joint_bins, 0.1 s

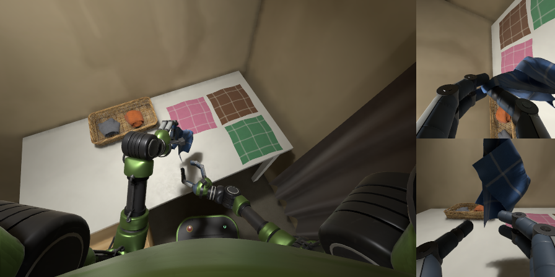R joints -35 -18 78 123 -49 -44, 382 75 998, 82 57 2, 57 -82 0, 35, tips 0 -27 145, 12 26 146, -12 26 146. L joints -12 -14 139 8 -101 8, 484 113 1201, 87 -22 -44, -46 -7 -88, 0, tips 0 4 146, 12 -4 147, -12 -4 147. Torso joints 827. Base. Head -3 62. Camera 96 -3 1814, 47 -2 -88, -5 -100 0

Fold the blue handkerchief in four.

124 129 126 135 132 123 70 128 127 129 128 129 129 128 129 129 128 128 128 128 128 128 0 128 128 128 128 128 128 128 128 128 128 128 128 128 128 128
